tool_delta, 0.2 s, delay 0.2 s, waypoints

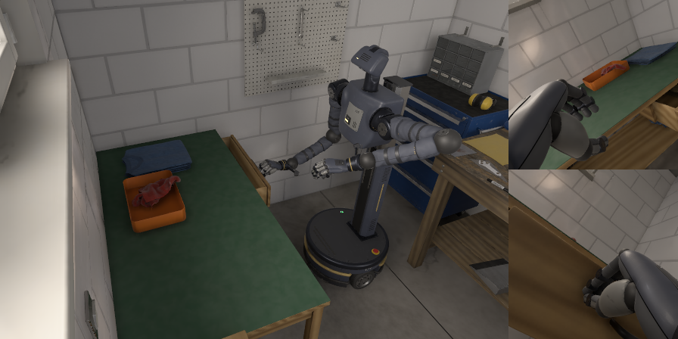R 47 1246 1711, -78 50 -38, -44 -87 -22, 0, tips 14 39 124, 21 48 125, 4 49 124, -12 51 122, -27 53 109. L 301 964 1332, -51 84 21, 86 50 8, 39, tips 15 -20 124, 21 -73 125, 4 -74 125, -12 -74 122, -27 -76 109. Base. Camera 1333, 0 58 82, 100 -1 0

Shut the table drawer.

R496517539497497502500t500504499i500501500m500501500r500500500l500500500 L500500501500500500501t500501500i500500500m500500500l500500500 B500500500
